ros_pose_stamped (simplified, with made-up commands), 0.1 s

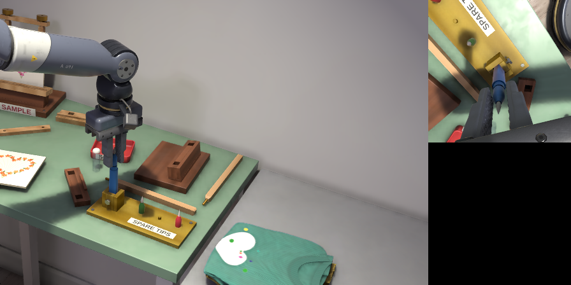R 609 -246 136, 0 0 -100, -95 31 0, 19. Camera -284 -845 850, 79 33 -52, 44 -89 11
pose: {position: {x: 0.6094, y: -0.2461, z: 0.1360}, orientation: {x: -0.588, y: 0.809, z: -0.001, w: 0.000}}
gripper: {position: 0.0190}

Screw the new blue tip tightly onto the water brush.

pose: {position: {x: 0.6104, y: -0.2463, z: 0.1361}, orientation: {x: -0.588, y: 0.809, z: -0.001, w: 0.000}}
gripper: {position: 0.0000}
